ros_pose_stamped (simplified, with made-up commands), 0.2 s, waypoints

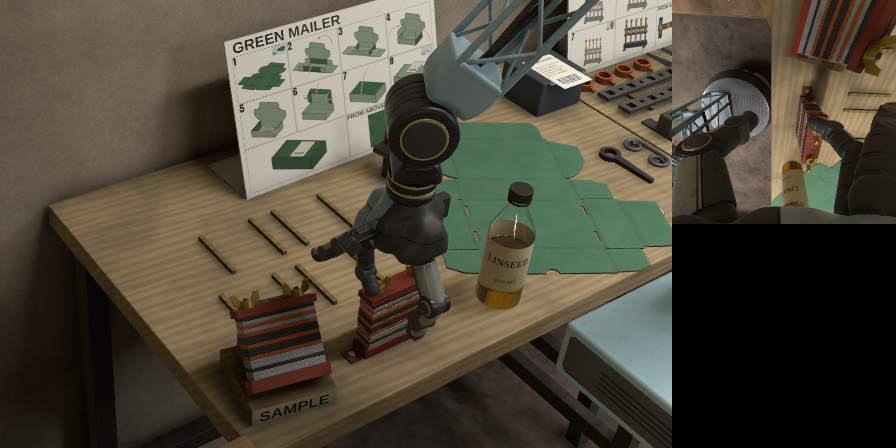R 357 348 137, 1 -1 -100, 100 1 1, 67, tips 0 -47 174, 30 122 159, 0 43 177, -30 125 157. Base. Camera -396 1070 1030, 62 -51 -60, -58 -81 8
pose: {position: {x: 0.3570, y: 0.3475, z: 0.1369}, orientation: {x: 0.703, y: 0.711, z: 0.001, w: 0.005}}
gripper: {position: 0.0670}
thumb: {thumb_x: 0.0000, thumb_y: -0.0473, thumb_z: 0.1745}
index: {index_x: 0.0303, index_y: 0.1220, index_z: 0.1594}
middle: {middle_x: 0.0000, middle_y: 0.0430, middle_z: 0.1765}
ring: {ring_x: -0.0303, ring_y: 0.1249, ring_z: 0.1566}
base: {forward: 0.0000, left: 0.0000, turn_left: 0.000}

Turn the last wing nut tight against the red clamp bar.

pose: {position: {x: 0.3816, y: 0.3387, z: 0.1363}, orientation: {x: 0.703, y: 0.711, z: 0.002, w: 0.004}}
gripper: {position: 0.0686}
thumb: {thumb_x: 0.0000, thumb_y: -0.0474, thumb_z: 0.1750}
index: {index_x: 0.0303, index_y: 0.1256, index_z: 0.1559}
middle: {middle_x: 0.0000, middle_y: 0.0439, middle_z: 0.1767}
ring: {ring_x: -0.0303, ring_y: 0.1250, ring_z: 0.1565}
